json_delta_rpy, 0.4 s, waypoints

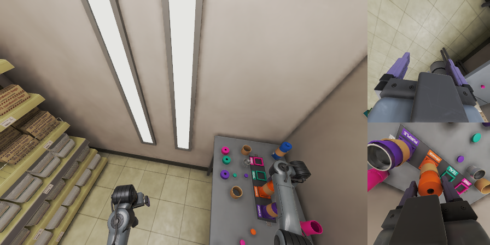R 346 -588 984, 0 0 -100, 94 35 0, 64. L 432 167 1009, 0 0 -100, 0 -100 0, 94. Base. Head -15 48. Camera 236 -20 1798, 64 -17 -75, -25 -97 0

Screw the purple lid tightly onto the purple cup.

{"right": {"position": {"x": -0.2, "y": 0.0, "z": 1.3}, "rotation": {"roll": 0.2, "pitch": -0.1, "yaw": 0.7}, "grip": 0.79}, "left": {"position": {"x": 0.0, "y": 0.2, "z": 0.1}}}
